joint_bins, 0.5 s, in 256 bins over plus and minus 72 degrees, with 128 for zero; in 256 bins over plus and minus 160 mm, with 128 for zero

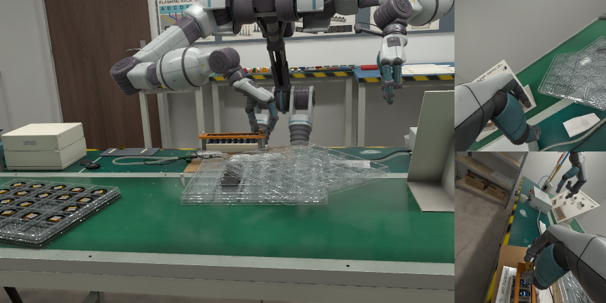R joints 81 36 -74 123 62 -63 -1, 499 80 87, 0 -1 -100, 14 99 -1, 17, tips 21 39 153, 34 76 155, 9 77 154. L joints 64 95 -48 127 55 -54 57, 580 480 208, 1 0 -100, -98 -17 -1, 30, tips 22 -23 153, 22 -93 155, 9 -54 92. Torso joints 440. Base. Camera 1962 519 441, -90 -35 -27, -34 94 -6

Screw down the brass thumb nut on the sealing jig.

114 122 133 140 77 98 199 5 128 127 128 129 129 128 128 128 128 128 128 128 128 128 128 128 64 128 128 128 128 128 128 128 128 128 129 128 128 128
